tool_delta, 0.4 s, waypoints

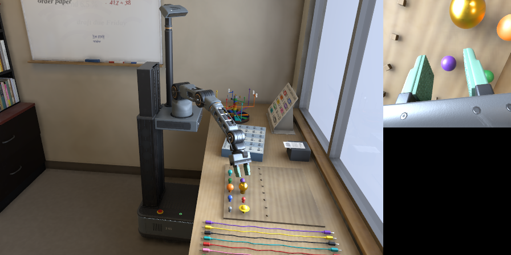R 261 827 1309, 18 85 -49, -93 -1 -36, 42. Base. Camera 896, 0 40 92, 100 -1 0

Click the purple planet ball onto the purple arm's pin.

R483498528500500500500 B500500500
